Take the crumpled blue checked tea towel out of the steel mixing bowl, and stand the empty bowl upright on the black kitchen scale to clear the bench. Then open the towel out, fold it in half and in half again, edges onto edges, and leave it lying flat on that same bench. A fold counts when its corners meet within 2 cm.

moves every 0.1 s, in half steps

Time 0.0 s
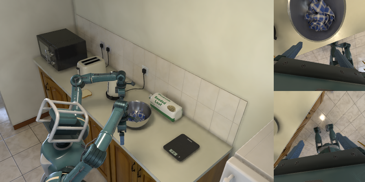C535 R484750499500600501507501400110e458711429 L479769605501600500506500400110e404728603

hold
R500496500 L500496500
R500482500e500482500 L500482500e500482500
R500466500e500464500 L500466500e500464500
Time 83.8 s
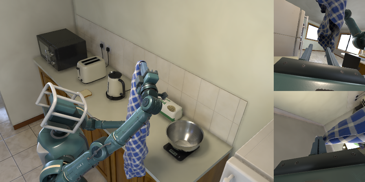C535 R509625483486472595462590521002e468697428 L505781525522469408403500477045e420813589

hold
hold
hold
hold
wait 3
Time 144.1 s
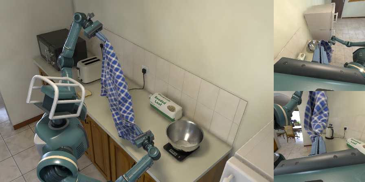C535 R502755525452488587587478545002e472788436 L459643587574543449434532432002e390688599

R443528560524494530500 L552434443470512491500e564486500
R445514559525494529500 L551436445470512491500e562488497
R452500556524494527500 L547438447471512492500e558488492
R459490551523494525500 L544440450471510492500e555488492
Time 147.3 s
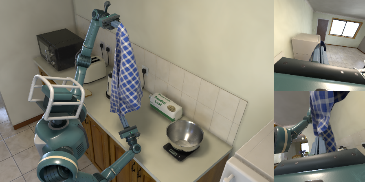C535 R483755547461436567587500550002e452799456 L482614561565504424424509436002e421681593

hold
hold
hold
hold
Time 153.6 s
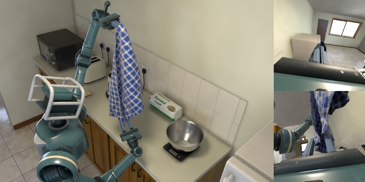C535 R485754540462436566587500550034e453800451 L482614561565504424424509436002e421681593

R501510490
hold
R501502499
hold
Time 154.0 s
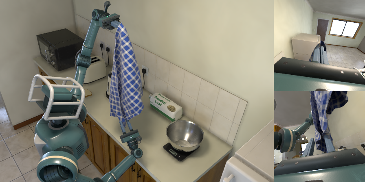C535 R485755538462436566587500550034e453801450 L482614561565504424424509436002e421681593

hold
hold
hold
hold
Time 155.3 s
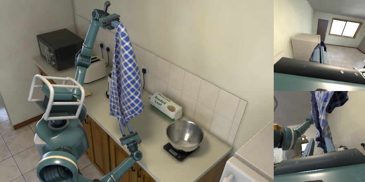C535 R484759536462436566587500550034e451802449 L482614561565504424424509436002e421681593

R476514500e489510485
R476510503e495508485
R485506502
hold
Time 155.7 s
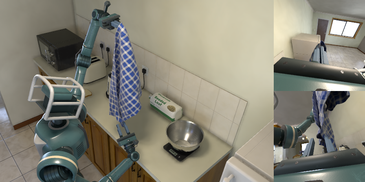C535 R480761537462436566587500550034e450804447 L482614561565504424424509436002e421681593

hold
hold
hold
hold
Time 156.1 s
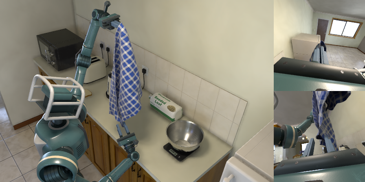C535 R480761537462436566587500550034e449804447 L482614561565504424424509436002e421681593

hold
hold
hold
hold
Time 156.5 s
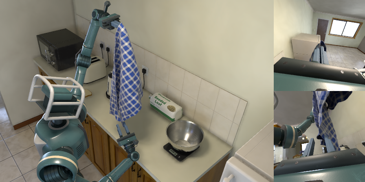C535 R480761537462436566587500550034e450804447 L482614561565504424424509436002e421681593

hold
hold
hold
hold
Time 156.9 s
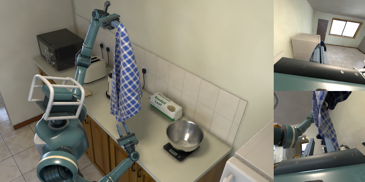C535 R480761537462436566587500550034e450804447 L482614561565504424424509436002e421681593

hold
hold
hold
hold
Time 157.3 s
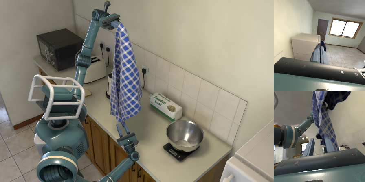C535 R480761537462436566587500550034e450804447 L482614561565504424424509436002e421681593

hold
R493502493
R484506488
R481504488
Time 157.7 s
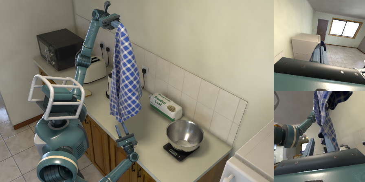C535 R478761535462436566587500550034e448805445 L482614561565504424424509436002e421681593

R481498494
R486490504e498502493
R491486510e508496497
R501482508
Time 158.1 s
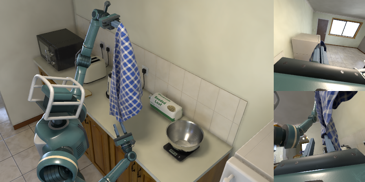C535 R476759536462436566587500550034e447805444 L482614561565504424424509436002e421681593

R509480502
R510478495
R504480493
R493484493
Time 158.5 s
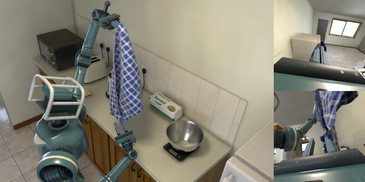C535 R477755535462436566587500550034e449805444 L482614561565504424424509436002e421681593

R483488495
R486494498
hold
hold
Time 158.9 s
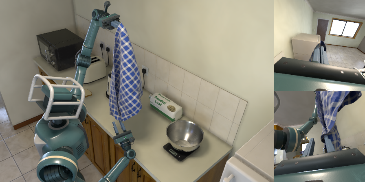C535 R475754535462436566587500550034e448805443 L482614561565504424424509436002e421681593

hold
hold
hold
hold
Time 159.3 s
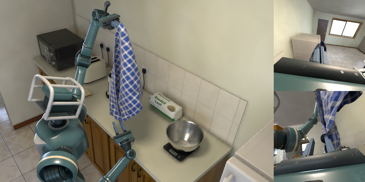C535 R475754535462436566587500550034e448805443 L482614561565504424424509436002e421681593

hold
hold
hold
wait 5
R504488501
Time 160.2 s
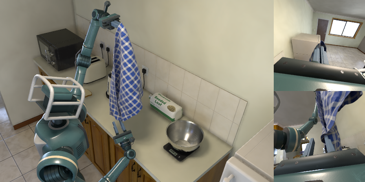C535 R475754535462436566587500550034e448805443 L482614561565504424424509436002e421681593

R510478504
R509472502
R508476499
R504484498
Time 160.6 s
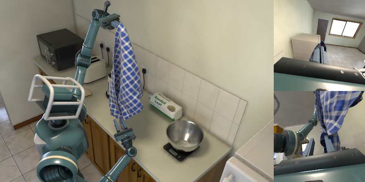C535 R477748535462436566587500550034e450804444 L482614561565504424424509436002e421681593

hold
hold
hold
hold
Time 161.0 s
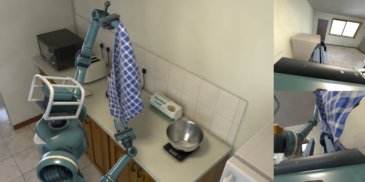C535 R477748535462436566587500550034e450804444 L482614561565504424424509436002e421681593

hold
hold
R505516507e504498498
R511530512
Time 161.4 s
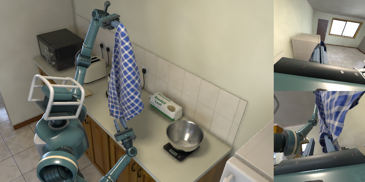C535 R477750536462436566587500550034e451804444 L482614561565504424424509436002e421681593

R516532515
R518524516
R512512513
hold
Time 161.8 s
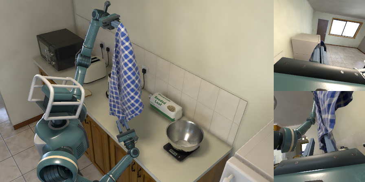C535 R480754539462436566587500550034e452802447 L482614561565504424424509436002e421681593

R500500500
hold
hold
hold
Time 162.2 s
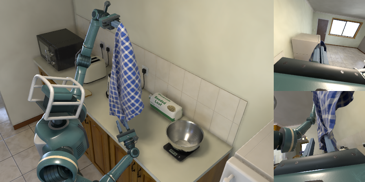C535 R480754539462436566587500550034e452802447 L482614561565504424424509436002e421681593

hold
hold
hold
hold
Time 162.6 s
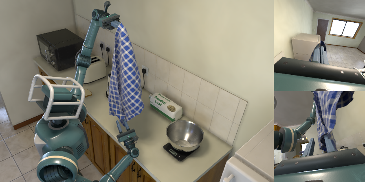C535 R480754539462436566587500550034e452802447 L482614561565504424424509436002e421681593

hold
hold
hold
hold
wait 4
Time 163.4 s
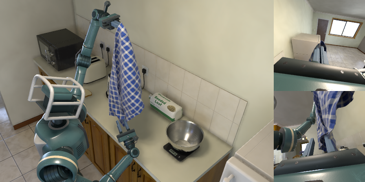C535 R480754539462436566587500550034e452802447 L482614561565504424424509436002e421681593

hold
hold
R499512504
R498522509
R498526511
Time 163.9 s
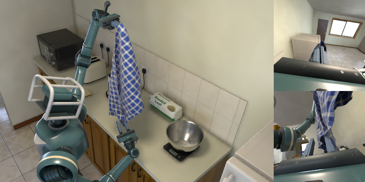C535 R480757540462436566587500550034e451802448 L482614561565504424424509436002e421681593

R499524510
R500516506
hold
hold
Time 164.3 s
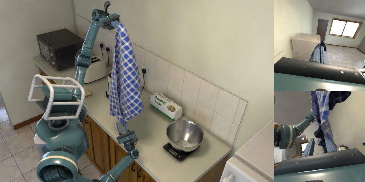C535 R480760541462436566587500550034e451802449 L482614561565504424424509436002e421681593

hold
hold
hold
hold
hold
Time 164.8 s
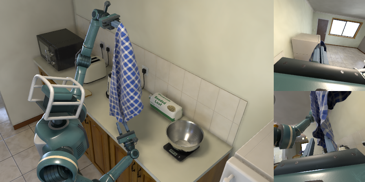C535 R480760541462436566587500550034e451802449 L482614561565504424424509436002e421681593

hold
hold
hold
hold
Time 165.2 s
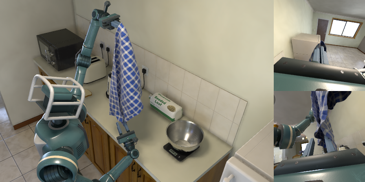C535 R480760541462436566587500550034e451802449 L482614561565504424424509436002e421681593

hold
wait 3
R501488496
R502476491
R502468489
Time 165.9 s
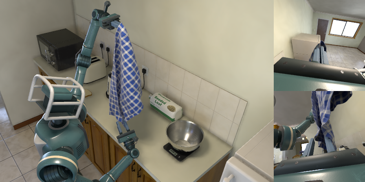C535 R480757540462436566587500550034e451802449 L482614561565504424424509436002e421681593

R502470489
R502480491
hold
R500500500
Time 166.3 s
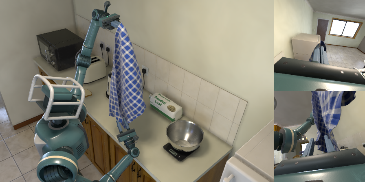C535 R480754538462436566587500550034e452802447 L482614561565504424424509436002e421681593

hold
hold
hold
hold
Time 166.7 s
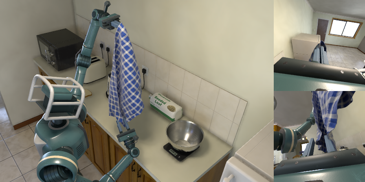C535 R480754538462436566587500550034e452802447 L482614561565504424424509436002e421681593

hold
hold
hold
hold
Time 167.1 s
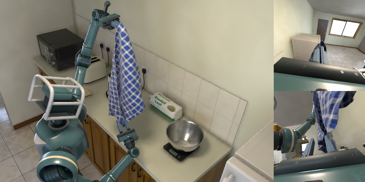C535 R480754538462436566587500550034e452802447 L482614561565504424424509436002e421681593

hold
hold
hold
hold
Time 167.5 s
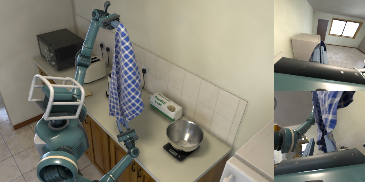C535 R480754538462436566587500550034e452802447 L482614561565504424424509436002e421681593

hold
hold
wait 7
R497500497500500500466
R494500498
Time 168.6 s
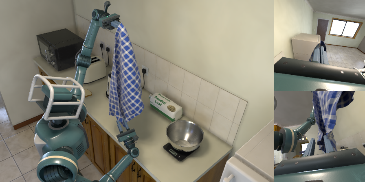C535 R480754538462436566587500550025e451802447 L482614561565504424424509436002e421681593

R493500496
R494500498
hold
hold
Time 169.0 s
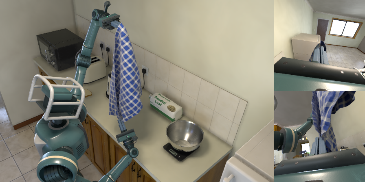C535 R479754538462436566587500550002e451803447 L482614561565504424424509436002e421681593

hold
hold
hold
hold
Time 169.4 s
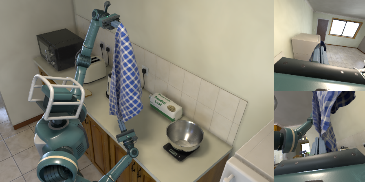C535 R479754538462436566587500550002e451803447 L482614561565504424424509436002e421681593

hold
hold
hold
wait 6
R505498488494502495500e517496478 L489510512504498501500
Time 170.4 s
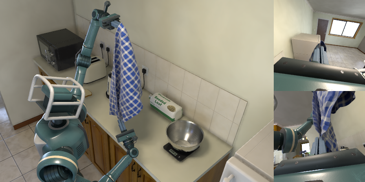C535 R479754538461436566587500550002e451803447 L482614561565504424424509436002e421681593

R511494478489504488500 L480520525510496504500e495508509
R517490469485504484500 L471528536514494505500
R520488465483504483500 L470534540519492506500
R522490460482504478500 L465538546522492506500
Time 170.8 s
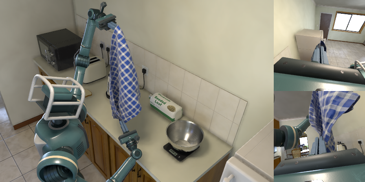C535 R483751531457449574588495548002e457801438 L476620569568515428427515433002e418683596

R523490456480504477500 L462540549523492507500
R524492455480506477500 L461540551523490507500
R525492453480506477500 L460540548523490507500
R521490458482504478500 L462538546523492507500
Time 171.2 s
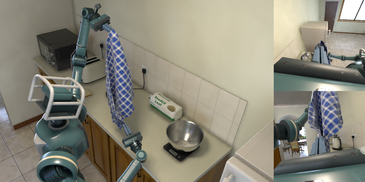C535 R487750522453468582588487545002e465796426 L468629579572529436430522432002e413684597

R520488462483504480500 L464536543522492506500
R518486471486504482500e530466460 L471532539519492506500
R514486478489504485500 L476526530514494505500
R509492487492502491500 L487516518509496502500
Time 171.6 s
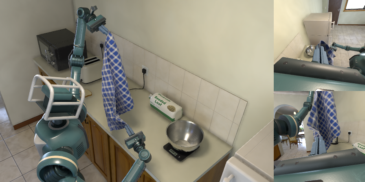C535 R491747516452482586588481544002e471789418 L462635587573539444433528432002e409685598

R502498494
hold
hold
hold
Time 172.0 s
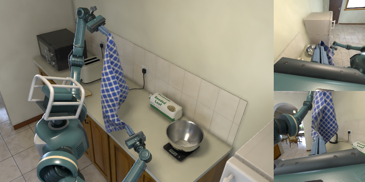C535 R491747516452483586587481545002e472788417 L462635587574539445433529431002e408685599

hold
L500498500
L500498497
hold
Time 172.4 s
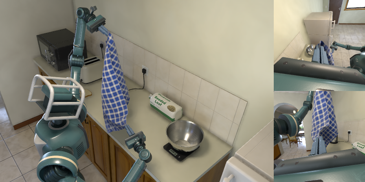C535 R491747516452482586587481545002e472788417 L462635587574539445433529431002e408685598

hold
hold
hold
hold
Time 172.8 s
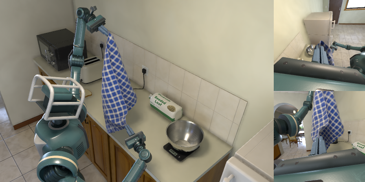C535 R491747516452482586587481545002e472788417 L462635587574539445433529431002e408685599

hold
hold
hold
hold
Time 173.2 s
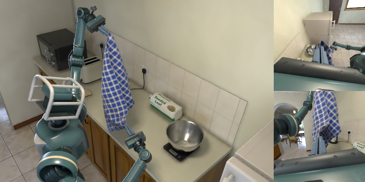C535 R491747516452482586587481545002e472788417 L462635587574539445433529431002e408685599

hold
hold
hold
hold
